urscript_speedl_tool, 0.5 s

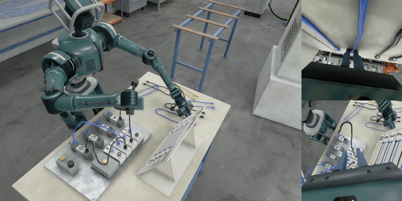R -47 702 745, -2 78 63, 100 -1 4, 29. L 332 1022 976, 57 65 -51, 67 0 75, 11. Base. Camera 1038, 4 66 75, 100 -6 0

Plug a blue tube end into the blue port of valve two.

speedl(in_tool([0.002, 0.013, 0.012, 0.00, 0.00, 0.00]), a=5) # right
rq_move(168) # right
speedl(in_tool([-0.034, -0.006, -0.066, -0.07, 0.02, -0.06]), a=5) # left
rq_move(254) # left
set_base([0.000, 0.000, 0.000])
